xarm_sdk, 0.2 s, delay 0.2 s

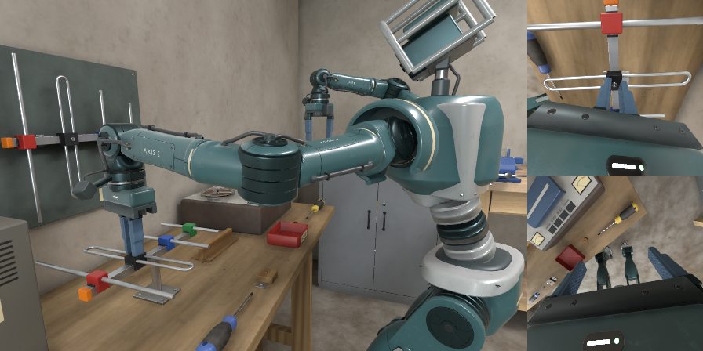R 457 -85 305, 0 0 -100, 0 -100 0, 110. L 335 646 128, -2 -1 -100, 98 19 -2, 15. Base. Camera -249 823 366, 74 -65 -18, -67 -75 -2
right.set_servo_cartesian([457.5, -84.6, 304.7, -180.0, 0.0, 0.0])
right.set_gripper_position(850)
left.set_servo_cartesian([334.7, 646.2, 127.8, -178.8, 0.1, 100.9])
left.set_gripper_position(113)
base.move(0.0, 0.0, 0.0)

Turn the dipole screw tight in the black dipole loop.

right.set_servo_cartesian([457.5, -84.7, 305.1, -180.0, 0.0, 0.0])
left.set_servo_cartesian([335.0, 646.3, 128.0, -178.8, -0.7, 139.0])
left.set_gripper_position(0)
base.move(-0.1, 0.0, 0.0)
